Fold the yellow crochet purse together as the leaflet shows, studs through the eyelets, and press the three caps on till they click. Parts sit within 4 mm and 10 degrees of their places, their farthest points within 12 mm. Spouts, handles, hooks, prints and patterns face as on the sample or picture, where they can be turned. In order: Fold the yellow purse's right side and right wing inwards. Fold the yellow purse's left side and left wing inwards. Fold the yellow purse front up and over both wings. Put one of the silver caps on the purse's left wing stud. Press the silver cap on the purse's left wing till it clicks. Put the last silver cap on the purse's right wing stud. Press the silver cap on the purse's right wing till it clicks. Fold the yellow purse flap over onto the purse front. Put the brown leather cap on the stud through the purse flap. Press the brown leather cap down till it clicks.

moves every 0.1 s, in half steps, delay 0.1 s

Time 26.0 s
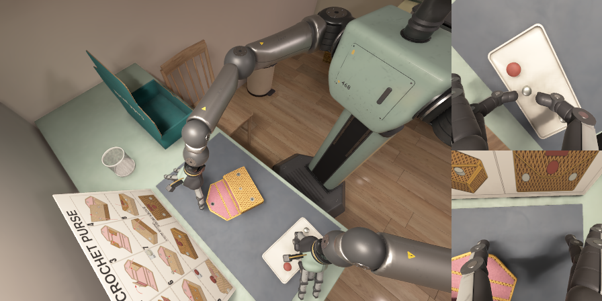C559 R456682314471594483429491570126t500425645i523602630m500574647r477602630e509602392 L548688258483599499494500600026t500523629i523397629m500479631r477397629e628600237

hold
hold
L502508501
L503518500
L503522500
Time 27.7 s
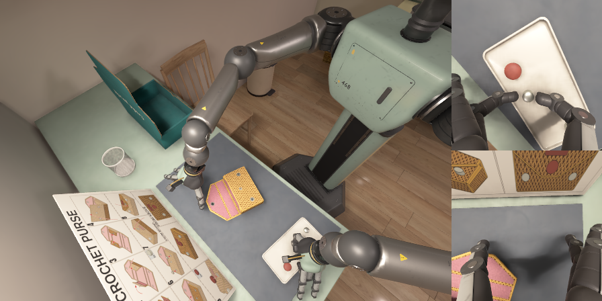C559 R456682314471594483429491570126t500425645i523602630m500574647r477602630e509602392 L548693258482598498493501600024t500522629i523397629m500480630r477397629e628602237

L500494503m500504500
Lt500496500m500505500
Lm500505500
Lt500497500m500505500
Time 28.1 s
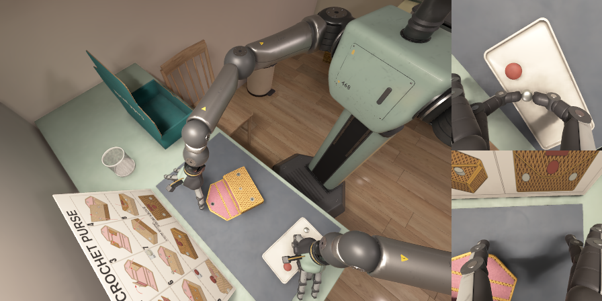C559 R456682314471594483429491570126t500425645i523602630m500574647r477602630e509602392 L548693258482598498493501600015t500518629i523397629m500485631r477397629e628602237

Lt500501499m500501499
Lt500499498i500504504m500504497r500504504
Lt500498498i500506505r500506505
Lt500496498i500506505m500505498r500506505
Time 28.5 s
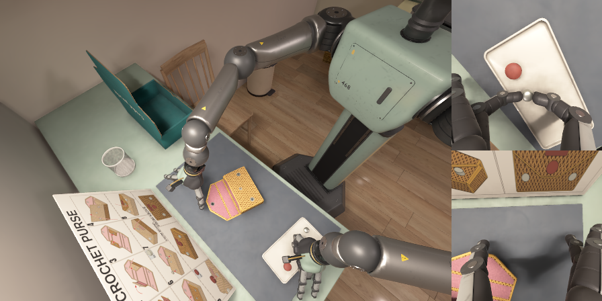C559 R456682314471594483429491570126t500425645i523602630m500574647r477602630e509602392 L548693258482598498493501600013t500518629i523399630m500487630r477399630e628602237

Li500506505r500506505
Li500506505r500506505
L501494506i500506505r500506505
L496476512i500504503m500505498r500504503
